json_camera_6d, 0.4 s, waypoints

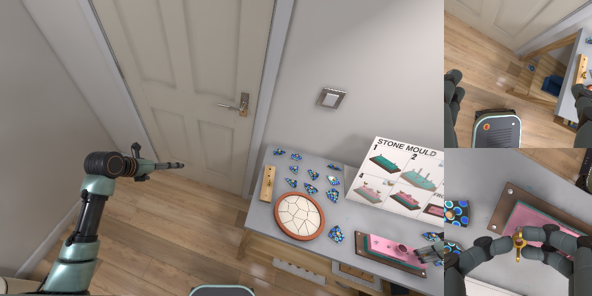R 703 374 695, 0 62 78, -99 13 -11, 7, tips 0 -14 129, 12 11 130, -12 10 130. L -216 81 727, 35 17 92, 92 -25 -30, 126, tips 0 75 145, 12 -74 147, -12 -74 147. Base. Camera 856, 0 -62 -78
{"right": {"position": [0.703, 0.374, 0.695], "rotation": [0.169, 0.771, -0.615, -0.986, 0.132, -0.105], "gripper": 0.007, "thumb": [0.000, -0.014, 0.129], "index": [0.012, 0.011, 0.130], "middle": [-0.012, 0.010, 0.130]}, "left": {"position": [-0.216, 0.081, 0.727], "rotation": [-0.185, -0.953, 0.242, 0.919, -0.255, -0.302], "gripper": 0.126, "thumb": [0.000, 0.075, 0.145], "index": [0.012, -0.074, 0.147], "middle": [-0.012, -0.074, 0.147]}, "base": [0.000, 0.000, 0.000]}

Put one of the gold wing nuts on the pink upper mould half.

{"right": {"position": [0.701, 0.375, 0.696], "rotation": [0.169, 0.770, -0.615, -0.986, 0.133, -0.106], "gripper": 0.000, "thumb": [0.000, -0.009, 0.127], "index": [0.012, 0.007, 0.128], "middle": [-0.012, 0.007, 0.128]}, "left": {"position": [-0.217, 0.082, 0.727], "rotation": [-0.185, -0.953, 0.242, 0.918, -0.255, -0.303], "gripper": 0.126, "thumb": [0.000, 0.075, 0.145], "index": [0.012, -0.074, 0.147], "middle": [-0.012, -0.074, 0.147]}, "base": [0.000, 0.000, 0.000]}
